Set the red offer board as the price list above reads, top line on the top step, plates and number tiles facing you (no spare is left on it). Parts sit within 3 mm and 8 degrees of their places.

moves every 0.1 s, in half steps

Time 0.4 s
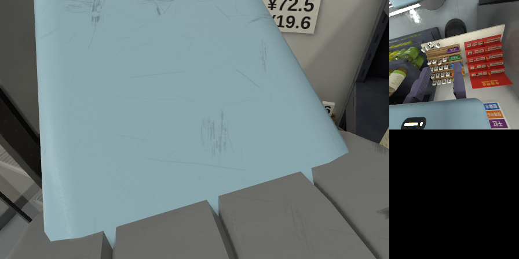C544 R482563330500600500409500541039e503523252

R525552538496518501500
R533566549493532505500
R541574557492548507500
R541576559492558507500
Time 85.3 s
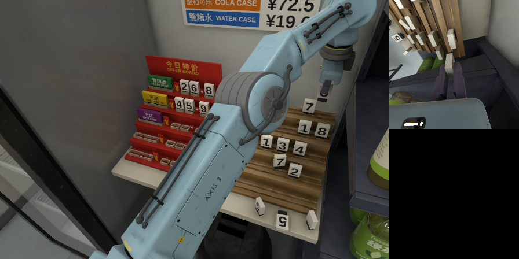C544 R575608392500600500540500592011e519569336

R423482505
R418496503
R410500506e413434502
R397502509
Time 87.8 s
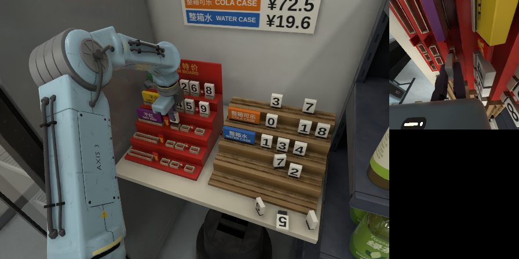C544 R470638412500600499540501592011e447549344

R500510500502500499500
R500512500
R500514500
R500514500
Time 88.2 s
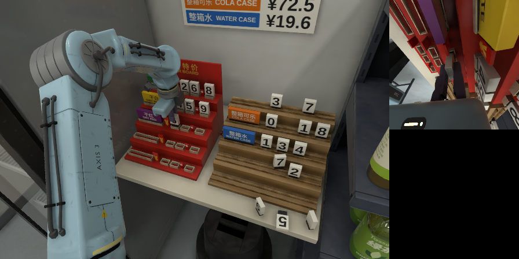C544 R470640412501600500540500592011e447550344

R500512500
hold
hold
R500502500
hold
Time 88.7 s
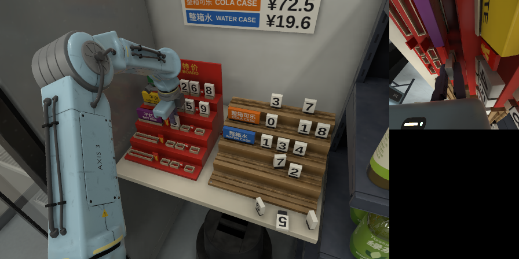C544 R470642412501600500540500592011e447551345

R500502500500500500510
R500502500500500500509
hold
hold
hold
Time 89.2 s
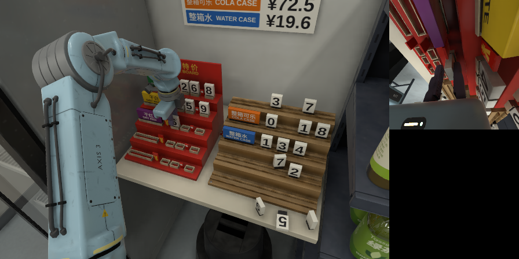C544 R470642412501600500540500592020e447551345

R501494502
R501488502
R501478502
R503468501
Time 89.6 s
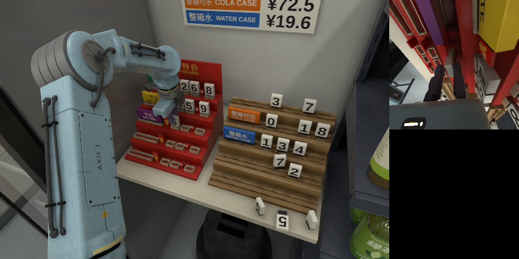C544 R470639412501600500540500592020e447550344

R509458497
R522454490
R546458481
R570470470
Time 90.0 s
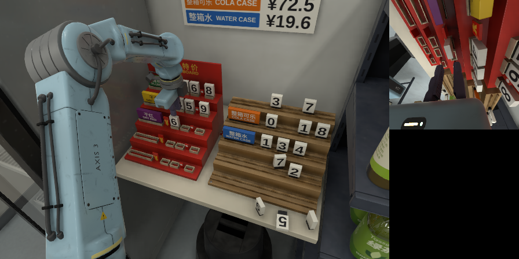C544 R476630410501600500540500592020e450545340

R592486461
R610498452
R620502449
R620504449
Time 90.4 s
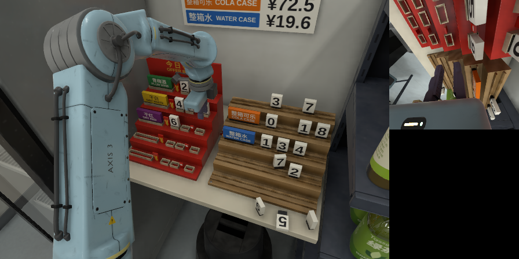C544 R499629400500600500540500592020e462541337

R620506449
R618506450
R618506450
R616506450498500501500
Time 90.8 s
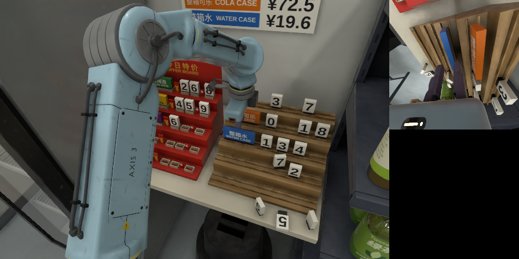C544 R525630389500600500540500592020e477540335

R610506452
R602508458
R574510468
R548510480
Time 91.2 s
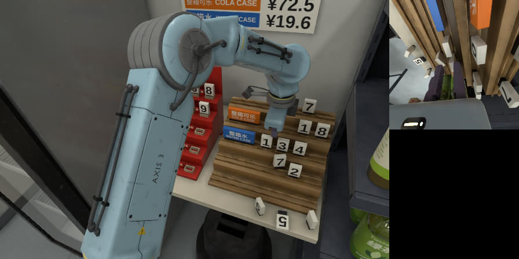C544 R547632380500600499540501592020e491544333

R529512487
R516516492
R507510497
R502502499
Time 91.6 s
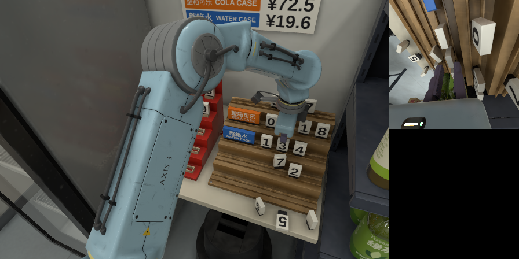C544 R551634378500600499540501592020e494545334

R500500500
hold
R500502500
R500508500
R500518500
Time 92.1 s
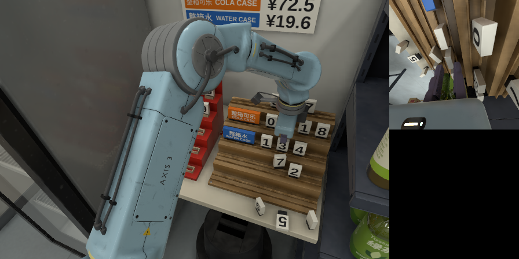C544 R551636378500600499540501592020e494546334

R500528500
R499532498
R497526497
R496516495500500500487
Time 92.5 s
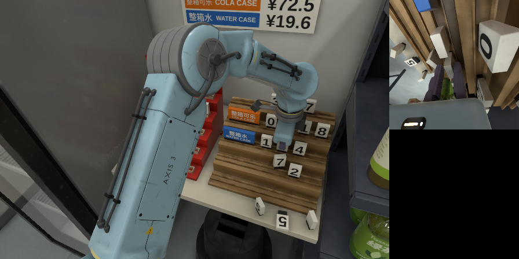C544 R551641377500600499540501592020e495548335

R499506496
hold
R500500500
hold
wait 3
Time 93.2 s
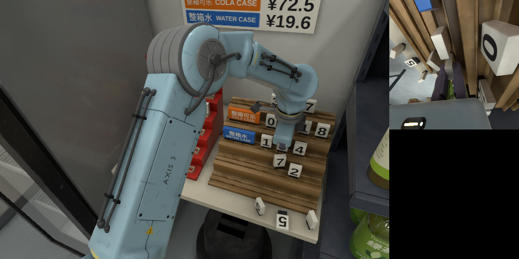C544 R551642377500600499540501592011e495548336

R500496500
R500488500
R500476500
R500462500
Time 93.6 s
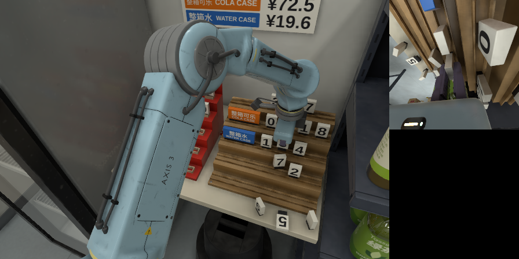C544 R551638377500600499540501592011e495547335

R496450501
R487444505
R474446510
R449456517
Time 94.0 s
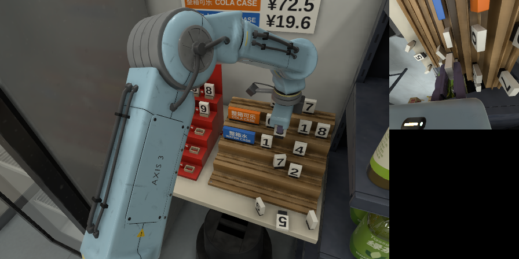C544 R546626378500600500540500592011e491541331

R426468525
R404478534
R393488538
R388496542
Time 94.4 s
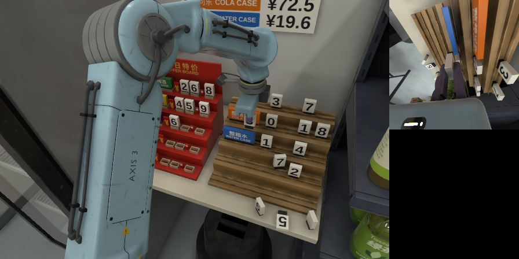C544 R525622386500600499540501592011e478537331

R385502547e430498511
R389508550
R387512553
R392518553
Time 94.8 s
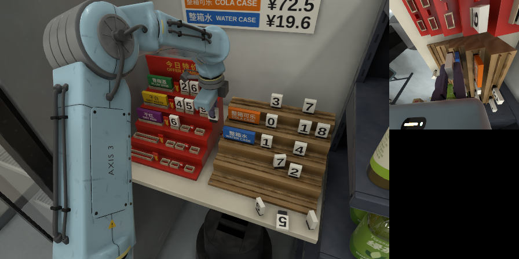C544 R500624397500600499540501592011e464537334

R394524554
R407532550
R423538539
R450540527
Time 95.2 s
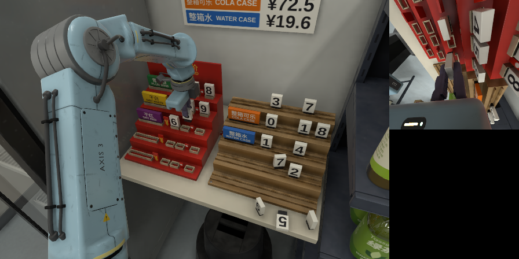C544 R481631407500600499540501592011e454543339

R473536514
R489530506
R496524501
R500514500
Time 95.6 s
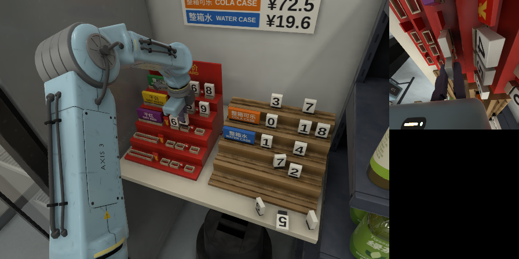C544 R479638408500600499540501592011e452547342

hold
hold
R500504500
R500508500502500499500
R500514500
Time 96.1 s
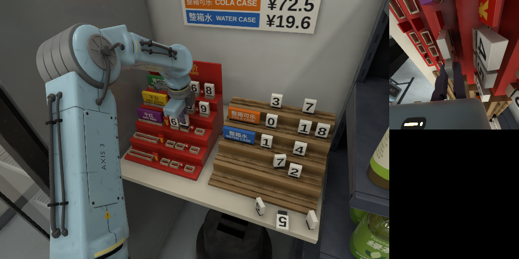C544 R479639408500600500540500592011e452548343

R500514500
R500514500
R500512500
hold
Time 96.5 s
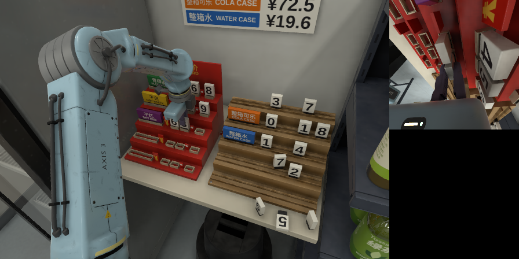C544 R479642408500600500540500592011e452549344

R500502500
hold
hold
R500500500500500500510
R500500500500500500509
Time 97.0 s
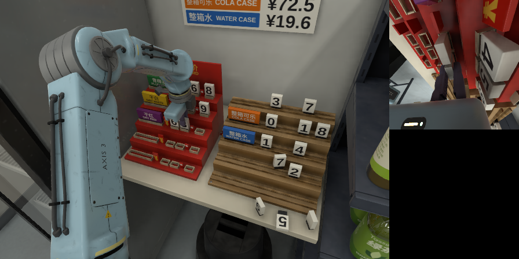C544 R479642408500600500540500592014e452549344

hold
hold
R501498502
R501494502
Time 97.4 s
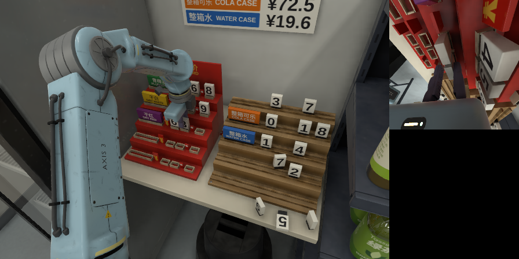C544 R479642408500600500540500592021e452549344

R501486502
R501474502
R506462498
R517452494
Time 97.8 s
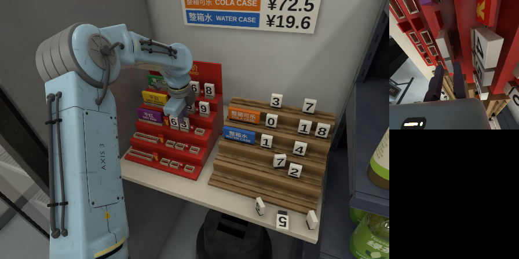C544 R479636408500600500540500592020e452547342

R536448489
R558452483
R583458476
R600466469
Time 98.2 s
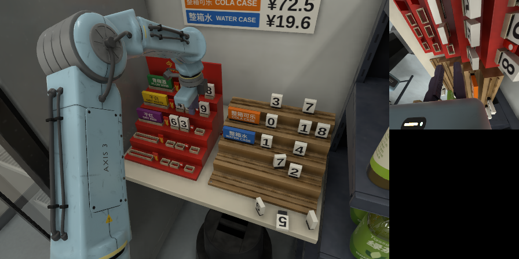C544 R492626405501600500540500592020e459541338

R610474469
R619480470
R619488475498500501500
R620496479
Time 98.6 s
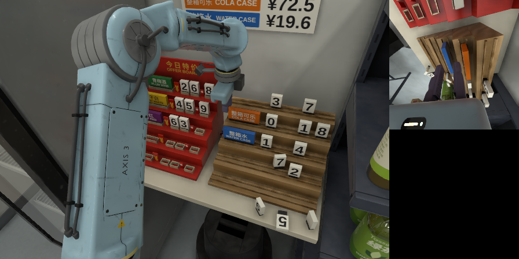C544 R517621398500600500540500592020e473541337

R617502482
R607506484
R584508490
R559510493
